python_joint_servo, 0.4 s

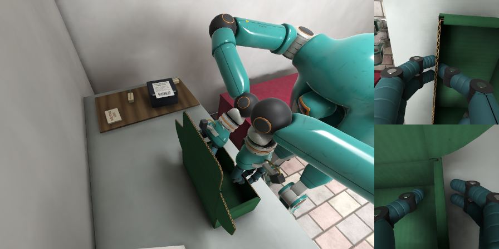R joints 125 44 -103 106 -131 69 16, 617 -33 36, 72 -1 -70, -1 -100 0, 35, tips 0 -25 145, 12 27 146, -12 27 146. L joints 109 54 -68 96 -86 95 67, 522 111 63, 0 0 -100, 100 2 0, 0, tips 0 6 144, 12 -7 146, -12 -7 145. Torso joints 395. Base. Camera 768 291 530, -27 -66 -70, -92 38 0
right.servo_j([2.180, 0.767, -1.789, 1.848, -2.288, 1.204, 0.279])
right.gripper.move(0.035)
right.move_thumb(0.000, -0.025, 0.145)
right.move_index(0.012, 0.027, 0.146)
right.move_middle(-0.012, 0.027, 0.146)
left.servo_j([1.894, 0.944, -1.180, 1.675, -1.500, 1.662, 1.174])
left.gripper.move(0.000)
left.move_thumb(0.000, 0.006, 0.144)
left.move_index(0.012, -0.007, 0.146)
left.move_middle(-0.012, -0.007, 0.145)
torso.move(0.395)
base.move(0.000, 0.000, 0.000)

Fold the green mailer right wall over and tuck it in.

right.servo_j([2.313, 0.875, -1.686, 1.834, -1.851, 1.238, 0.048])
right.gripper.move(0.049)
right.move_thumb(0.000, -0.037, 0.146)
right.move_index(0.012, 0.036, 0.147)
right.move_middle(-0.012, 0.036, 0.147)
left.servo_j([1.892, 0.939, -1.183, 1.672, -1.500, 1.661, 1.175])
left.move_thumb(0.000, -0.020, 0.128)
left.move_index(0.012, 0.015, 0.134)
left.move_middle(-0.012, 0.016, 0.133)
torso.move(0.396)
base.move(0.000, 0.000, -0.001)
